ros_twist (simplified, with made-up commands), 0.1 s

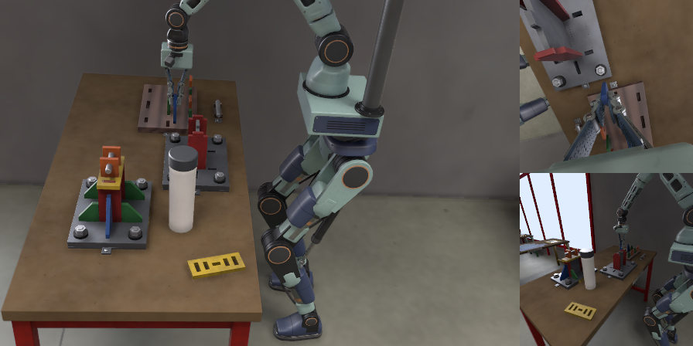R 501 -54 894, 1 -1 -100, 100 1 1, 9. Base. Camera 456 1716 1839, -12 -82 -56, -99 8 10

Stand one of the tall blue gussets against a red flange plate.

twist: {linear: {x: -0.145, y: 0.151, z: -0.018}, angular: {x: 0.00, y: 0.03, z: -0.09}}
gripper: {position: 0.000}
cmd_vel: {linear: {x: 0.000, y: 0.000}, angular: {z: 0.00}}
